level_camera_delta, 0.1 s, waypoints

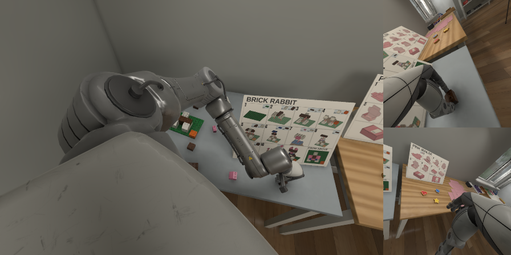R 655 413 -78, 0 100 0, 83 0 56, 104, tips 9 -10 133, 25 112 135, 7 113 135, -11 113 131. L 388 746 246, 0 100 1, -99 0 -14, 14, tips 15 -28 134, 16 -70 135, 7 -47 71, -11 -45 63. Base. Head 55 55. Camera 768, 0 82 57, 100 0 0

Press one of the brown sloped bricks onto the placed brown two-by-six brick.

R500500501500500500500 L500495500499499500487t502475492i504524491m500499497r500499498 B500500500 E497500
